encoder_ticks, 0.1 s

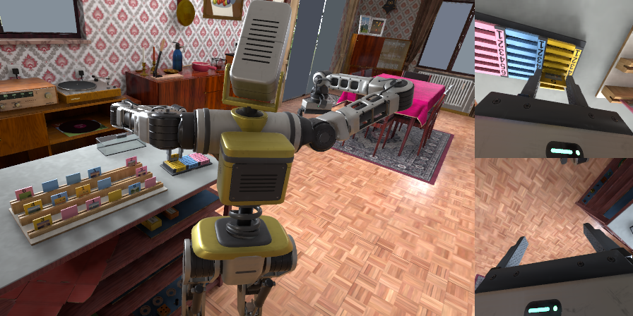R joints -12 115 19 116 -65 85 -149, 350 -356 270, 0 0 -100, 0 100 0, 110. L joints 78 33 -92 77 82 -83 75, 515 196 54, -3 5 -100, -52 86 6, 47. Torso joints 416. Base. Camera -728 207 684, 87 -21 -44, -19 -98 10
1917,3352,2269,3363,1304,3020,357,110,2940,2427,1000,2921,2976,1108,2906,47,416,0,0,2048

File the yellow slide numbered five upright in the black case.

1916,3353,2269,3363,1304,3020,356,110,2928,2444,1007,2935,2973,1136,2903,43,416,0,0,2048
